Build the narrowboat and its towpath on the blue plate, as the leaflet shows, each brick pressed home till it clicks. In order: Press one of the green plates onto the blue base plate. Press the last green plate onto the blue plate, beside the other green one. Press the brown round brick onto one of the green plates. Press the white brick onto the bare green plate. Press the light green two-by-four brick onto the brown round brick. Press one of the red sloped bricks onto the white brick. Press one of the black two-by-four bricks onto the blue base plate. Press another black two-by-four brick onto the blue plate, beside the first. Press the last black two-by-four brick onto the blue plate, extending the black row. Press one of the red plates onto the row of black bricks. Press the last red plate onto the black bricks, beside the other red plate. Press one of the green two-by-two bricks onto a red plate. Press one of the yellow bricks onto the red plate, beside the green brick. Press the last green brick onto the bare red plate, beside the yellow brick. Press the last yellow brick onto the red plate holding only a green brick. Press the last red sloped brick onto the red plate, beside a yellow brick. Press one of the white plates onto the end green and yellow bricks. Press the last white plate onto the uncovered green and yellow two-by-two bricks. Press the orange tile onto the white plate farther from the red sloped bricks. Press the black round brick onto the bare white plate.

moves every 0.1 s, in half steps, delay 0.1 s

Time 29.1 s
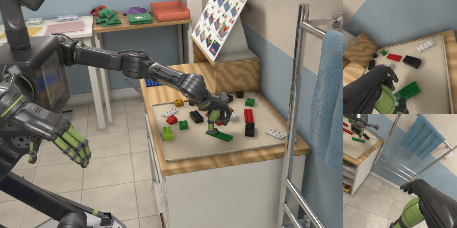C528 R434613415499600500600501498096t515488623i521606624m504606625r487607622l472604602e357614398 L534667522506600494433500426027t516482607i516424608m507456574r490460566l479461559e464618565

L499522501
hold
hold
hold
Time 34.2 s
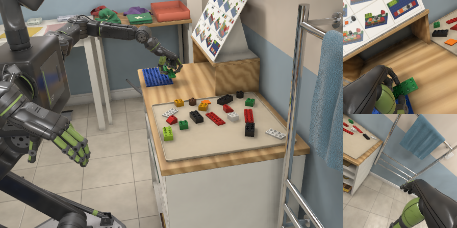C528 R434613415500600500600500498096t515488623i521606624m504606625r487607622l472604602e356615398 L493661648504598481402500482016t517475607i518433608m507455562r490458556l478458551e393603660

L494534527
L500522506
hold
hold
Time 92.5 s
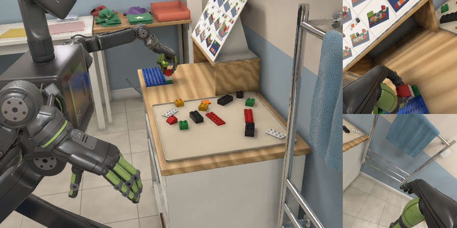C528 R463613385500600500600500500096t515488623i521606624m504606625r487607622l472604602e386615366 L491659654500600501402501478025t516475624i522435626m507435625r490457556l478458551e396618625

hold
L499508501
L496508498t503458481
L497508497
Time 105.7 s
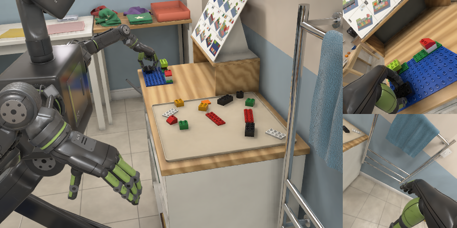C528 R463613384500600500600500500096t515488623i521606624m504606625r487607622l472604602e387614366 L466666686502600502402503480025t512475624i522436625m505435623r490457556l478458551e397622624

L497500500
L499500499
hold
hold
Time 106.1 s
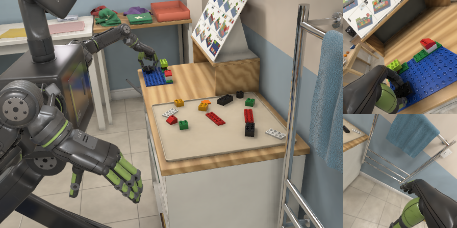C528 R463613385500600500600500500096t515488623i521606624m504606625r487607622l472604602e386614366 L466665686501600501402501481025t513475624i522436625m505435624r490457556l478458551e397622624

hold
Lt505467488i499516495m501514495
L500498500t501488498i500506499m500505499
L500496500t500501500i500499500m499499500
L501492499t499503500i499497500m499497500
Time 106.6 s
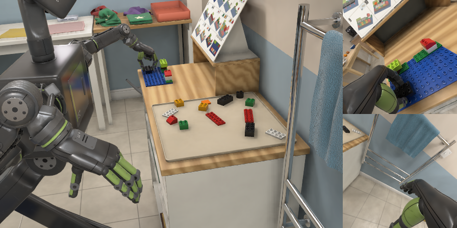C528 R463613385500600500600500500096t515488623i521606624m504606625r487607622l472604602e386614366 L465665686501600501402501480027t513476624i523435625m505434624r490457556l478458551e397622624

L503472497t500504499i499495500m500495500
L506448495t501510500i500488500m501488501r500501502l500501504
L517432477500502500500t502507500i501491500m501492501r500502506l500501503
L529430455501504501500t502503501r500501504l501502505
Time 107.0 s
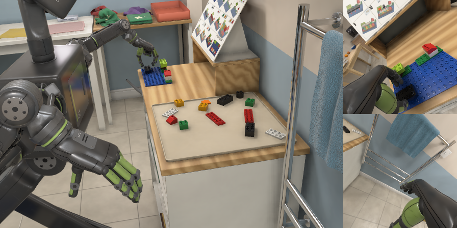C528 R463613385500600500600500500096t515488623i521606624m504606625r487607622l472604602e386614366 L466658685501600501402501480044t513484624i522425626m505425625r490458558l478459553e396621625

L543450431501504501500t501499500i501499500l500500503e489504497
L552476415500504500500r500500502l500500503e486512494
L557492408497506500500t500499500m501500500l500500502e490510495
L555498406499506501500r500500502e496504498
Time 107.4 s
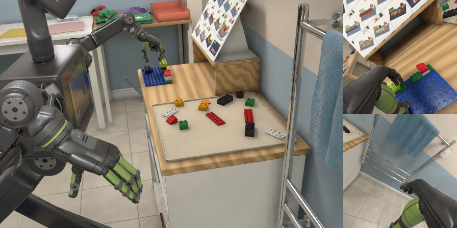C528 R463613385500600500600500500096t515488623i521606624m504606625r487607622l472604602e386614366 L475649670501600501401501483046t515484624i523423625m506423625r490459562l478460557e394621624

L557498408500506500500r500500502l500500501
L557498408499508499500r500500502l500500501
L555500406497508500500r500500502
L555500406499508501500e520490507
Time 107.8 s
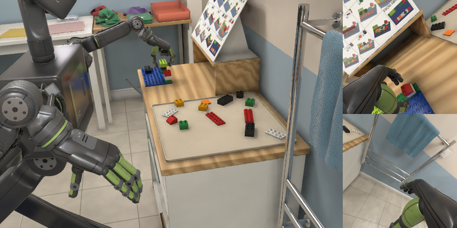C528 R463613385500600500600500500096t515488623i521606624m504606625r487607622l472604602e387615366 L487649651501600501401501489046t515484624i523423625m507423625r490459564l478460558e394620624

L557498408500508500500r500501501l501501501e527488508
L557498408499508499500r500501501e531480510
L555500409500508500500e538472512
L555498409500508500500e545470511
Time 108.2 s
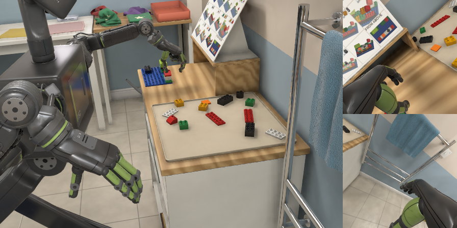C528 R463613385500600500600500500096t515488623i521606624m504606625r487607622l472604602e386615366 L499649631501600501400501494046t515484624i523423625m507423625r490460566l479461559e400616626

L555498409499508501500
L557498408499508499500
L555500409500508500500
L555498409500508500500
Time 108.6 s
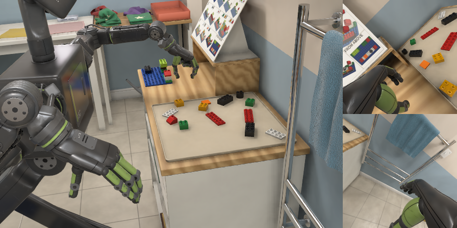C528 R463613385500600500600500500096t515488623i521606624m504606625r487607622l472604602e386614366 L511649611501600501400501500046t515484624i523423625m507423625r490460566l479461559e411608628

L555498409500508500500
L555500409500508500500
L555500409499508499500
L557498411499508499500e586454473
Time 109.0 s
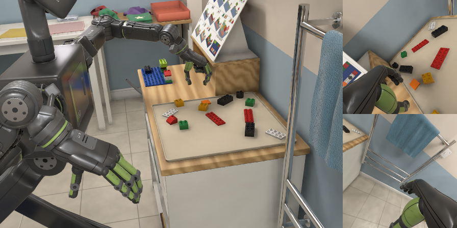C528 R463613385500600500600500500096t515488623i521606624m504606625r487607622l472604602e386614366 L522649591500600501400500507046t515484624i523423625m507423625r490460566l479461559e428598627

L557498411500508500500
L557496411500508500500
L555500409500508500500
L557498411499506499500
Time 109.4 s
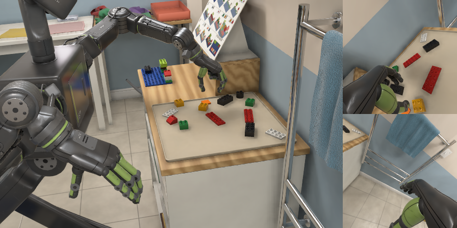C528 R463613384500600500600500500096t515488623i521606624m504606625r487607622l472604602e386615366 L535649571500600500401500513046t515484624i523423625m507423625r490460566l479461559e447589620

L557498411499506499500e579476442
L555498409500506497500
L554498411501506499500
L554500411500506500500
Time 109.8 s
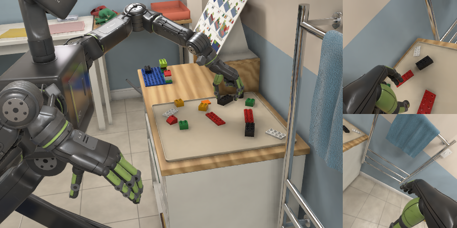C528 R463613384500600500600500500096t515488623i521606624m504606625r487607622l472604602e386615366 L547649551500600500402500518046t515484624i523423625m507423625r490460566l479461559e465584608

L555500412499506499500e563496424
L554506413499506499500
L548522422
L538540435500502497500
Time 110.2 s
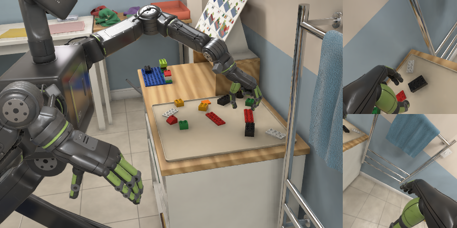C528 R464613384499600500600501500096t515488623i521606624m504606625r487607622l472604602e386615366 L558650532499600500402499522046t515484624i523423625m507423625r490460566l479461559e479584591

L524548464500502497500
L510542488
L501524501
hold
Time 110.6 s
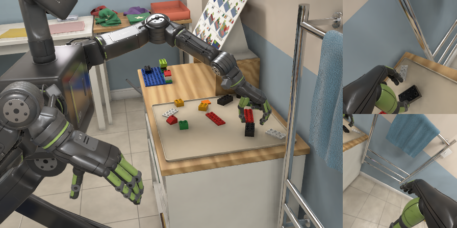C528 R464613384499600500600501500096t515488623i521606624m504606625r487607622l472604602e387615366 L563660525500600500403500523046t515484624i523423625m507423625r490460566l479461559e485590582

L499498501500500500500
L499498501
hold
hold
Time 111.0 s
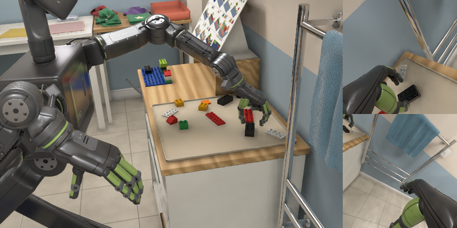C528 R464613384499600500600501500096t515488623i521606624m504606625r487607622l472604602e387615366 L563660525500600500403500523046t515484624i523423625m507423625r490460566l479461559e486591582

hold
L498498504
L497498506
hold
hold
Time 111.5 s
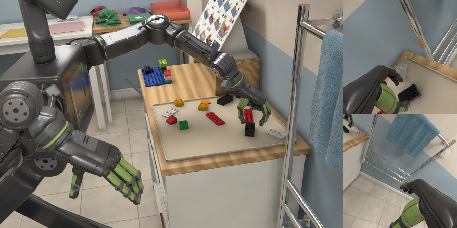C528 R464613384499600500600501500096t515488623i521606624m504606625r487607622l472604602e387615366 L562660525500600500403500523046t515484624i523423625m507423625r490460566l479461559e485591582

hold
L492514500t500495500i500505500m500505500e500500500
L486528496e501504499
L487526498t500495500i500505500m500505500
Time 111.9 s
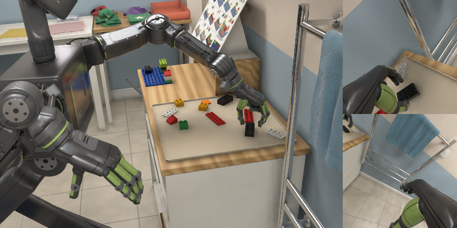C528 R464613384499600500600501500096t515488623i521606624m504606625r487607622l472604602e386615366 L561662525500600500403500523041t515482624i523426625m507426625r490460566l479461559e485591582

L496516501t500496500i500505500m500505500
Lt500496500i500505500m500505500
Lt500496500i500505500m500505500
L499498501t500496500i500505500m500505500
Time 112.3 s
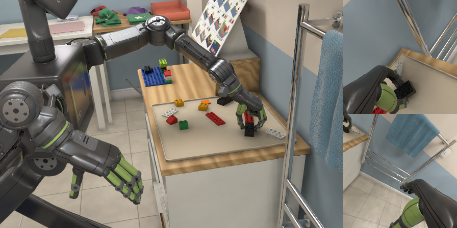C528 R464613384499600500600501500096t515488623i521606624m504606625r487607622l472604602e386615366 L561666525500600500403500523030t515477625i523432626m507432625r490460566l479461559e486592582

Lt501493499i500504499m500503499
Lt502476493i499511497m499510496r500500498l500499498
Lt504462484i498518493m499516492r500500497l501500497
Lt505458481i497520492m499519491r500500497l501500497
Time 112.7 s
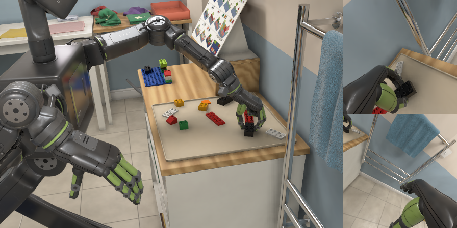C528 R464613384499600500600501500096t515488623i521606624m504606625r487607622l472604602e386615366 L560666525500600500403500523026t515475624i524434625m506434625r490460565l479461558e486592582

Lt505458481i497522492m499521491r500500497l501500498
L499494501t505459481r500500497l500500498
L499474501r500500497l500500498
L498448504m498521490r500500497l500500498
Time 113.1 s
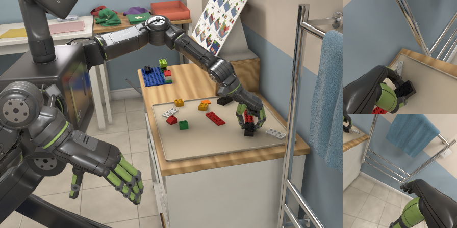C528 R464613384499600500600501500096t515488623i521606624m504606625r487607622l472604602e386615366 L560665525500600500403500523025t515474624i524434625m507433625r490460561l479461555e486592582

L491426514
L482416527500498500500r500499497l500499498e473454530
L465434556499496501500e461460552
L450462578499496501500e447476572
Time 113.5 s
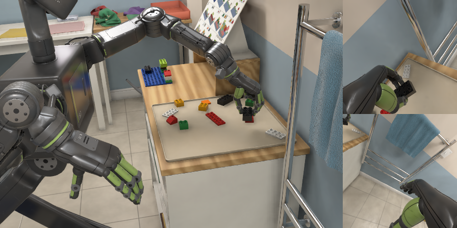C528 R464613384499600500600501500096t515488623i521606624m504606625r487607622l472604602e386615366 L558650529500600500402500522025t515474624i524433625m506433625r491459558l479460553e482585587

L442486591499494501500i497523491r499499499l500499499
L440496592500494500500
L442498591501494501500
L442500591500494503500r500498499l500499499
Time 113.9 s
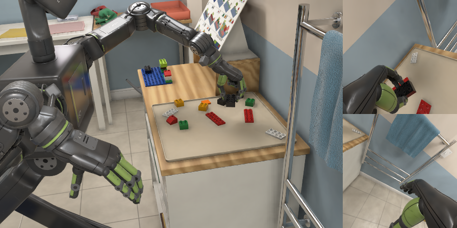C528 R463613384499600500600501500096t515488623i521606624m504606625r487607622l472604602e386614366 L546647548501600500402501518025t515474624i524434625m506434625r490459557l478459551e469583603

L443500592500494503500e422512563
L443500592500494500500
L443500589500494500500
L442502591500492503500
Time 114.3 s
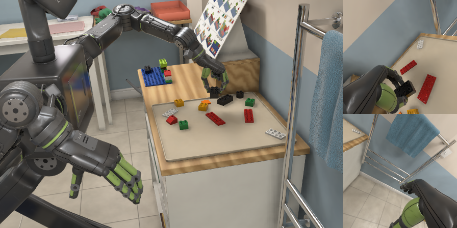C528 R463613384499600500600501500096t515488623i521606624m504606625r487607622l472604602e386615366 L533647567501600500401501513025t515474624i524434625m506434625r490457556l478458551e452586617

L442500591500492503500
L443500589500492500500
L445500588500492500500
L445500591500492503500
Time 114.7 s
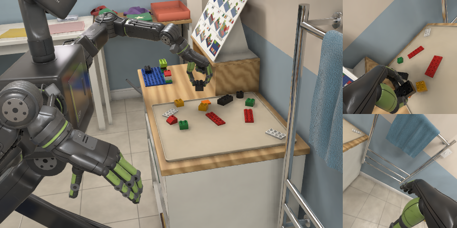C528 R463613385500600500600500500096t515488623i521606624m504606625r487607622l472604602e386615366 L521647587501600500400501507025t515474624i524434625m506434625r490457556l478458551e432595626

L445498591500492503500
L443500589501492501500
L445500588500494500500e427554496
L446500589500494500500e435556491
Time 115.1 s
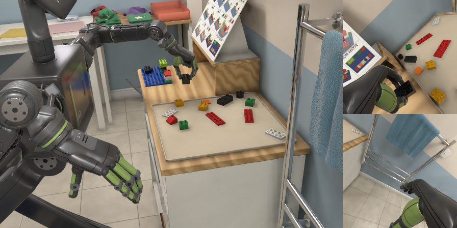C528 R463613385500600500600500500096t515488623i521606624m504606625r487607622l472604602e386615366 L508647607500600500400500501025t515474624i524434625m506434625r490457556l478458551e414607629

L446500589501492501500
L446500589501492501500
L446502589501492501500
L445500591500492500500e462532485
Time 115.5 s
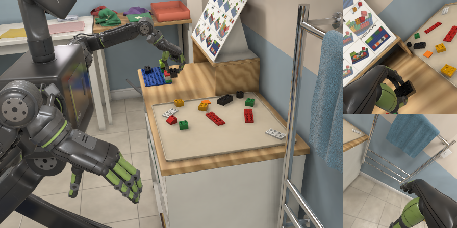C528 R463613385500600500600500500096t515488623i521606624m504606625r487607622l472604602e386615366 L496647626500600500400500495025t515474624i524434625m506434625r490457556l478458551e400617626

L446500589499494501500e471530486
L446500589500494500500e475522487
L448498591501494501500e481512491
L445500591501494501500e486508494
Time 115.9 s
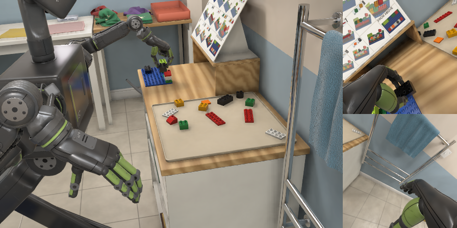C528 R463613385500600500600500500096t515488623i521606624m504606625r487607622l472604602e386614366 L483647646500600500400500490025t515474624i524434625m506434625r490457556l478458551e393623623

L446506589501494501500e490506495
L448518585501494501500e494506497
L458540570501496501500
L471562551501496501500
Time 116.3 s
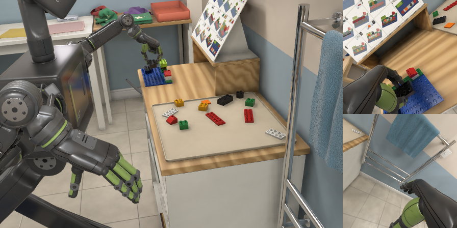C528 R463613385500600500600500500096t515488623i521606624m504606625r487607622l472604602e386614366 L471650665500600499401500486025t515474624i524434625m506434625r490457556l478458551e391625622

L483562526
L494548508
L500524500
L501506499
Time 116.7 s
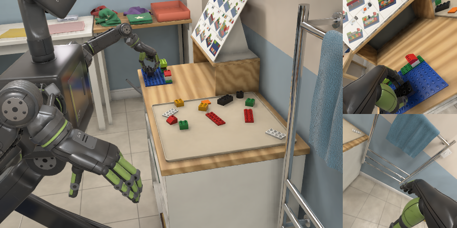C528 R463613385500600500600500500096t515488623i521606624m504606625r487607622l472604602e386614366 L468662670499600500401499485025t515474624i524434625m506434625r490457556l478458551e389627621

hold
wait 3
L504498496
hold
hold
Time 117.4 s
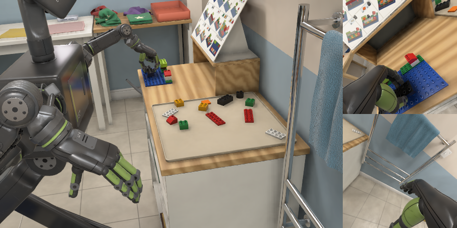C528 R463613385500600500600500500096t515488623i521606624m504606625r487607622l472604602e386614366 L468662670500600500401499485025t515474624i524434625m506434625r490457556l478458551e389627621

hold
L496504501501500499500
L493508504503502497500
L494510505
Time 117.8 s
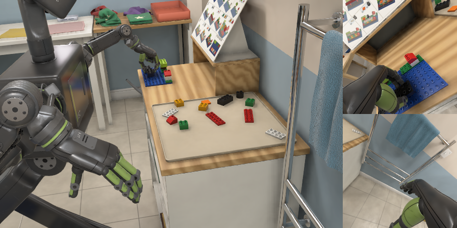C528 R463613385500600500600500500096t515488623i521606624m504606625r487607622l472604602e386614366 L468663670500600501401500485025t515474624i524434625m506434625r490457556l478458551e389627621

L501510504
L506506503
hold
L501504501
